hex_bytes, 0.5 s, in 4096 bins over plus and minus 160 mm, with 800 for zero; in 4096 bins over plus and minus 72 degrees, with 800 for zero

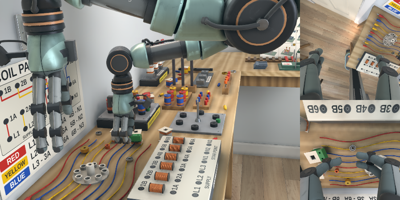R -90 424 892, 1 100 0, -23 0 -97, 30, tips 0 -27 129, 12 21 131, -12 21 131. L -160 207 512, 0 100 0, -5 0 100, 126, tips 0 75 145, 12 -74 147, -12 -74 147. Base. Camera 1288, -2 32 95, 100 5 0

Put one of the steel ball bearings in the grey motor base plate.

8218559AF80780084DCF58008238038008047FA8008047FA800800800800800800000800800800800800800800800800800800800
